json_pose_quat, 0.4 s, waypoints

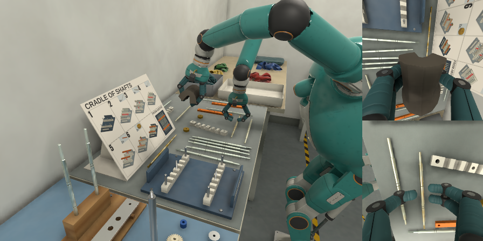R 423 33 56, 2 1 -100, 100 1 2, 19, tips 0 -19 129, 12 18 130, -12 18 131. L 578 261 221, 27 0 -96, 96 0 27, 25, tips 0 22 146, 12 -20 147, -12 -20 147. Base. Camera 288 1088 554, 33 -84 -43, -93 -37 1
{"right": {"position": [0.423, 0.033, 0.056], "rotation": [0.005, 0.704, 0.710, 0.009], "gripper": 0.019, "thumb": [0.000, -0.019, 0.129], "index": [0.012, 0.018, 0.130], "middle": [-0.012, 0.018, 0.131]}, "left": {"position": [0.578, 0.261, 0.221], "rotation": [0.094, 0.701, 0.700, 0.095], "gripper": 0.025, "thumb": [0.000, 0.022, 0.146], "index": [0.012, -0.020, 0.147], "middle": [-0.012, -0.020, 0.147]}, "base": [0.000, 0.000, 0.000]}

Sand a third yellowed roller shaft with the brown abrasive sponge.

{"right": {"position": [0.421, 0.034, 0.025], "rotation": [0.005, 0.703, 0.711, 0.009], "thumb": [0.000, -0.018, 0.129], "index": [0.012, 0.017, 0.130], "middle": [-0.012, 0.017, 0.130]}, "left": {"position": [0.578, 0.260, 0.222], "gripper": 0.022, "thumb": [0.000, 0.020, 0.145], "index": [0.012, -0.019, 0.147], "middle": [-0.012, -0.019, 0.147]}}
